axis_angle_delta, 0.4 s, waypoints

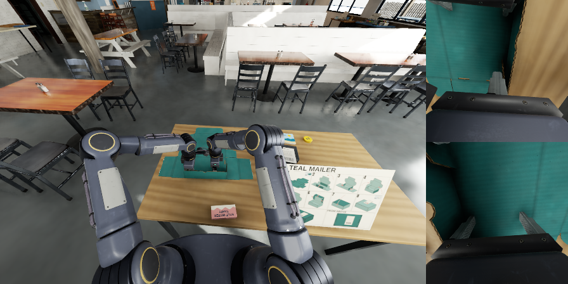R 546 -10 15, 0 0 -100, 100 -3 0, 100. L 500 122 53, 0 0 -100, -100 3 0, 0. Base. Head 0 46. Camera 49 2 744, 70 0 -72, 0 -100 0

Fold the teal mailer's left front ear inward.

right position: 0.0 0.0 -1.2; rotation: 0.59 0.77 0.24 0.2
left position: -1.2 -0.9 -1.4; rotation: -0.40 0.61 0.69 0.2
base: 0.0 0.0 -0.1
head: 0.1 0.0
